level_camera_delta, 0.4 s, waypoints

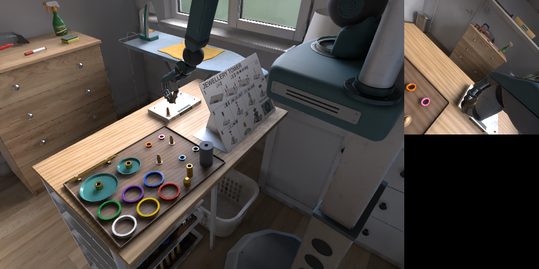R -130 546 953, 0 100 0, -79 0 62, 6, tips 16 35 124, 24 56 125, 6 58 125. Base. Camera 1534, 0 61 79, 100 0 0

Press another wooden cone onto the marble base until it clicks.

R541524647500525500494t500508498i499497499m500496499 B500500500
